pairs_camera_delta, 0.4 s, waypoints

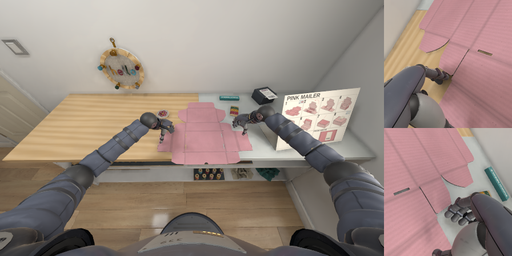R 285 9 771, 10 68 73, -44 -63 64, 57, tips 15 11 124, 21 83 126, 4 83 125, -13 83 122, -28 85 109. L -151 38 763, -10 68 73, -41 64 -65, 96, tips 15 12 123, 24 -105 124, 6 -106 125, -10 -40 66, -21 -39 60. Base. Head 0 50. Camera 632, 0 -64 -77

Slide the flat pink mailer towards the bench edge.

R: position x=-3 y=+18 z=+10 rotation rx=+0.1 ry=+0.0 rz=+0.0 grip=+1 thumb thumb_x=+0 thumb_y=+0 thumb_z=+0 index index_x=+0 index_y=+0 index_z=+0 middle middle_x=+0 middle_y=+0 middle_z=+0 ring ring_x=+0 ring_y=+0 ring_z=+0 little little_x=+0 little_y=+1 little_z=+0 | L: position x=+2 y=+16 z=-5 rotation rx=+0.1 ry=+0.0 rz=+0.0 thumb thumb_x=+0 thumb_y=+0 thumb_z=+0 index index_x=+0 index_y=+0 index_z=+0 middle middle_x=+0 middle_y=+0 middle_z=+0 ring ring_x=+0 ring_y=+0 ring_z=+1 little little_x=+0 little_y=+0 little_z=+0 | base forward=+0 left=+0 turn_left=+0.0 | head pan=+0.1 tilt=+0.0
